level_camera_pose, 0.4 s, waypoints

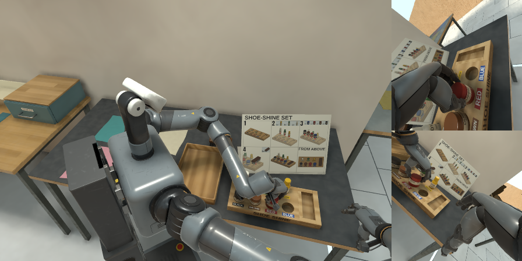R 511 819 410, 1 98 17, 7 -17 98, 96, tips 17 -13 122, 29 106 123, 6 107 125, -18 107 121. L 300 912 594, -6 99 12, -87 1 -49, 38, tips 16 -19 124, 26 -74 125, 6 -73 124, -14 -42 56. Base. Camera 994, -2 66 75, 100 3 0
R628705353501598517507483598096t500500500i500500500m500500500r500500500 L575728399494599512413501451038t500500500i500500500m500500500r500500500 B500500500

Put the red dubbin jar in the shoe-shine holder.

L575731399495599512413501451023t502484497i499508499m500509497
